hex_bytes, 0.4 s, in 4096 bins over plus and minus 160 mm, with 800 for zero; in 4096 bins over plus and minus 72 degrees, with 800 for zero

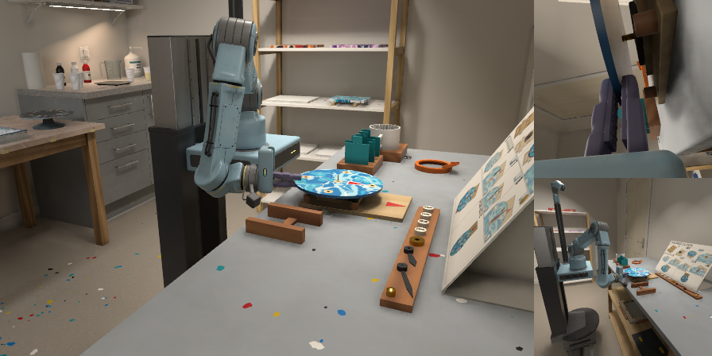R 63 321 975, 99 3 -15, -3 100 1, 5. Base. Camera 364, 0 30 95, 100 1 0

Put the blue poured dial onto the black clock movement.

8207FE812800800800FEB800800800
